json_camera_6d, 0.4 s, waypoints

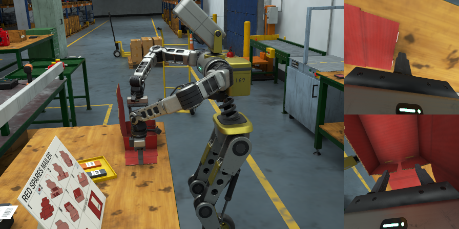R -183 22 1979, 3 95 31, -99 5 -9, 70. L -137 207 1602, 3 95 31, 9 31 -95, 0. Base. Camera 1514, -3 -95 -31
{"right": {"position": [-0.183, 0.022, 1.979], "rotation": [0.099, 0.302, -0.948, -0.995, 0.055, -0.086], "gripper": 0.070}, "left": {"position": [-0.137, 0.207, 1.602], "rotation": [0.995, -0.057, 0.080, 0.094, 0.310, -0.946], "gripper": 0.000}, "base": [0.000, 0.000, 0.000]}

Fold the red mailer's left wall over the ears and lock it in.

{"right": {"position": [-0.180, 0.036, 1.985], "rotation": [0.098, 0.304, -0.948, -0.994, 0.066, -0.082], "gripper": 0.072}, "left": {"position": [-0.138, 0.216, 1.613], "rotation": [0.995, -0.060, 0.079, 0.094, 0.309, -0.946], "gripper": 0.000}, "base": [0.000, 0.000, 0.000]}
